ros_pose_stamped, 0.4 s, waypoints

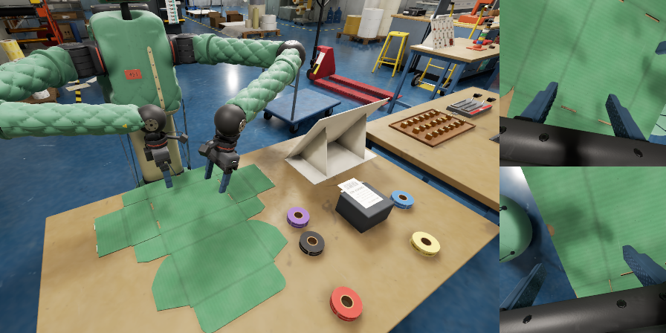R 670 -68 53, 5 0 -100, 100 -4 5, 110. L 828 56 90, 3 -30 -95, -98 -20 3, 70. Base. Camera 1384 -136 611, -68 39 -62, 49 87 1
right_pose: {position: {x: 0.6704, y: -0.0677, z: 0.0532}, orientation: {x: 0.720, y: 0.694, z: 0.015, w: 0.018}}
right_gripper: {position: 0.1100}
left_pose: {position: {x: 0.8280, y: 0.0559, z: 0.0896}, orientation: {x: 0.768, y: -0.622, z: 0.109, w: 0.109}}
left_gripper: {position: 0.0700}
base: {forward: 0.0000, left: 0.0000, turn_left: 0.000}

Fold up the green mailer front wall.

right_pose: {position: {x: 0.6706, y: -0.0683, z: 0.0526}, orientation: {x: 0.720, y: 0.694, z: 0.015, w: 0.018}}
left_pose: {position: {x: 0.8417, y: 0.0084, z: 0.0509}, orientation: {x: 0.702, y: -0.690, z: 0.123, w: 0.123}}
